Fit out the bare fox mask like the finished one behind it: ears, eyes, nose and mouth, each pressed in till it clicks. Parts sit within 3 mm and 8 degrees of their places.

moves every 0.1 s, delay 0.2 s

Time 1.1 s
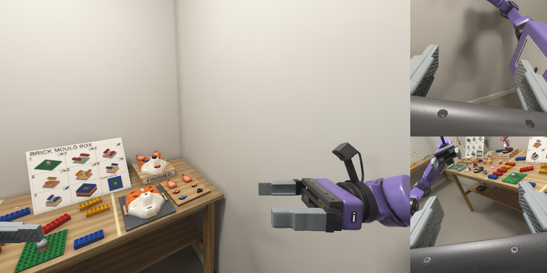C518 R527554316401507509510517598094e632579250 L434561291600507506506501400094e367600217 E496518

hold
R499501500500500499500
R495503499502498496500
R487506499505495490500
R479511499508492482500
R473516499511489475500
R471520500513488470500e475448526
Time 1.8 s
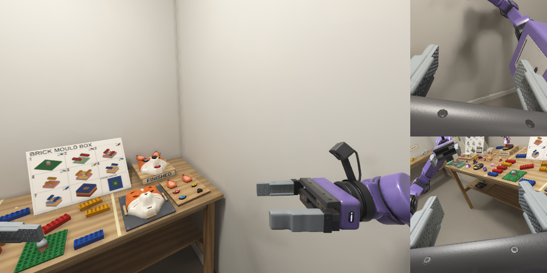C518 R526555316401511507508515599094e631577252 L434561291600507506506501400094e367600217 E496518

R473522501514487467500e469443525
R477522503514488467500e465444521
R483520504513490469500
R488515504510492475500
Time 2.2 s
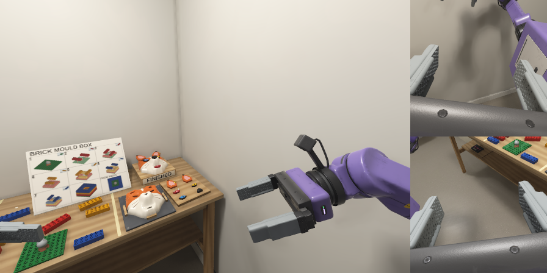C519 R517561316408540497497500600094e624561260 L434561291600507507506501400094e367600217 E496518

R493510503507495483500
hold
hold
hold
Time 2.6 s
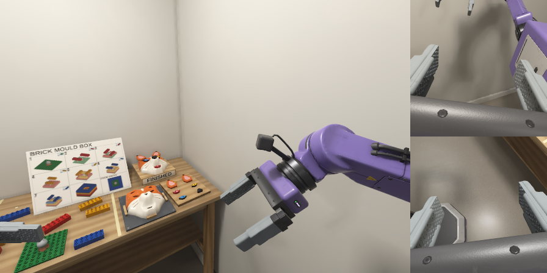C518 R512567317425566495485490598094e614548265 L434561291600507507506501400094e368600217 E496518

hold
hold
hold
R500497500e500495499 L500496500e500497500
R501491500e500489499 L500490500e500491500
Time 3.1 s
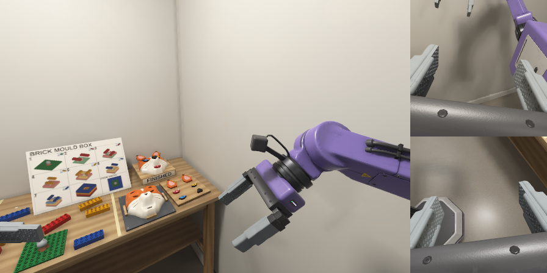C518 R512567317427568496484489598094e613547265 L434561291600507506506501400094e367600217 E496518

R500483500e500481499 L500483500e500483500
R500475499e499476500 L500476500e500476500
R500468499e498472499 L500469499e499471501
R500468500e499472499 L500468500e499471502
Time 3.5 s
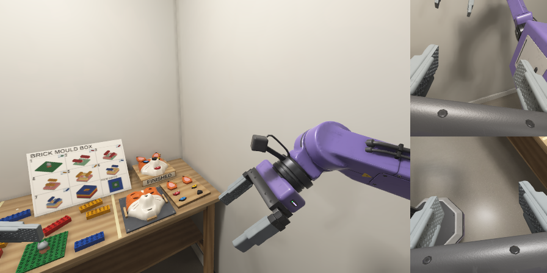C519 R512567317427568496484489598094e613547265 L434561291600507506506501400094e367602217 E496518

R500469500e499472500 L500469500e499472502
R500471500e500472500 L500471500e500472501
R500472500e500472500 L500472500e500472500
R500473500e500472500 L500473500e500472500
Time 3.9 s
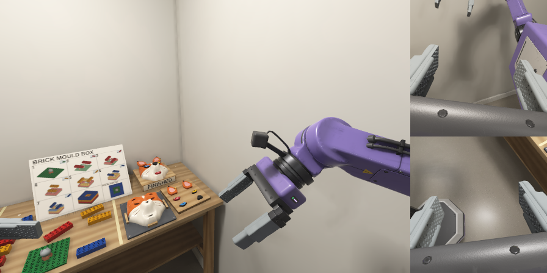C518 R512565317427568496484489598094e612547265 L434559291600507506506501400094e367601218 E496518

R500473500e500473500 L501473500e500473500
R500473500e500473500 L501474500e500473500
R500473500e500473500 L500473500e500473500
R500473500e500473500 L500473500e500473500
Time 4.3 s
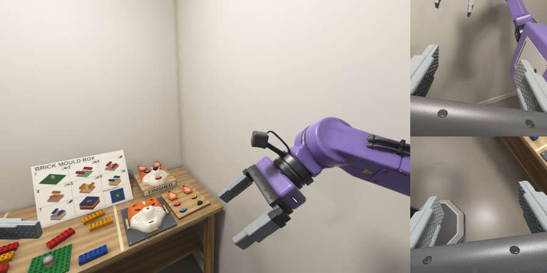C518 R512565317427568496484489598094e612547265 L434559291600507506506501400094e367601218 E496518

R500474500e500473500 L500473500e500473500
R500474500e500473500 L500474500e500474499
R500477500e501474500 L500477500e501475498
R501482500e502478501 L500482500e501479497
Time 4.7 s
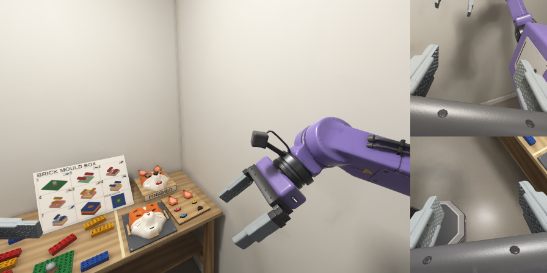C518 R512565317427568496485489598094e612547265 L434559291600507506506501400094e367601217 E496518

hold
hold
R500499500
hold
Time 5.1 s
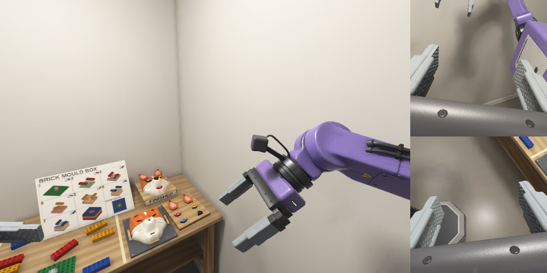C518 R512567317427568496485489598094e613547265 L434561291600507507507501400094e367601217 E496518

hold
hold
hold
B504500506
B511500517
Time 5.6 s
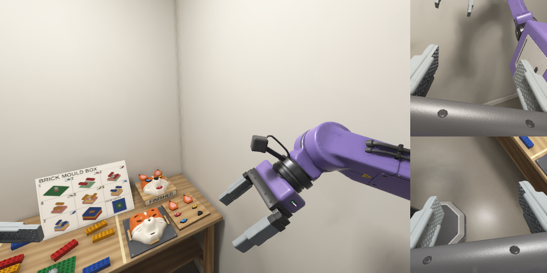C518 R512567317427568496485489598094e613546265 L434561291600507506506501400094e367601217 E496518

B519501531
R498501504 L498501503 B526501543
R497501504 B533502552
B539502560
